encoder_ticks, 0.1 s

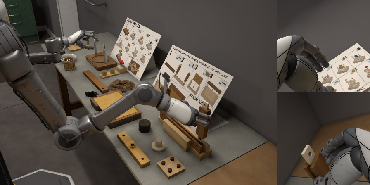R joints 16 15 22 102 -18 -62 94, 649 -585 209, 84 -1 -54, 0 -100 0, 34, tips 14 26 134, 26 75 136, 7 76 135, -11 46 60. L joints -7 37 -20 119 -53 -22 82, 570 265 216, 83 -12 -55, -54 8 -84, 39, tips 14 -23 134, 26 -78 135, 6 -79 135, -11 -43 71. Torso joints 829. Base. Camera 60 -1129 791, 43 73 -53, 86 -51 0
2233,2214,2295,3207,1843,1339,3122,34,14,26,134,26,75,136,7,76,135,-11,46,60,1967,2464,1819,3405,1444,1798,2983,39,14,-23,134,26,-78,135,6,-79,135,-11,-43,71,829,0,0,2048

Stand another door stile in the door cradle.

2232,2212,2295,3208,1841,1340,3123,19,18,66,118,23,54,130,6,57,128,-11,46,60,1967,2463,1819,3405,1444,1799,2983,40,14,-23,134,26,-78,135,6,-79,135,-11,-43,71,829,0,0,2048
